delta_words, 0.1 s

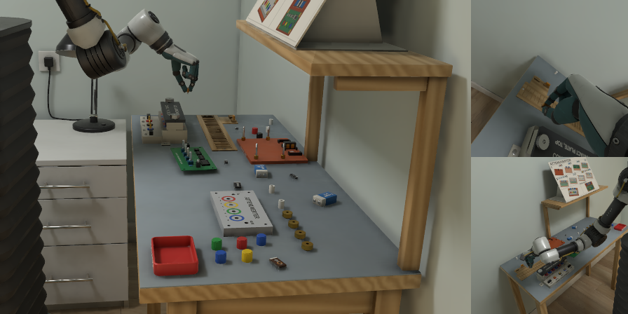R -128 370 1805, 10 99 2, 98 -11 17, 0, tips 16 40 124, 16 55 125, 7 45 63, -10 43 56, -22 42 50. Base. Camera 474, 1 31 95, 100 -4 0

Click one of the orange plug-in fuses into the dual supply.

R left 52 up 17 near 27 tipaway 0t503515494i503486494m500500500r500500500l500500500 B500500500
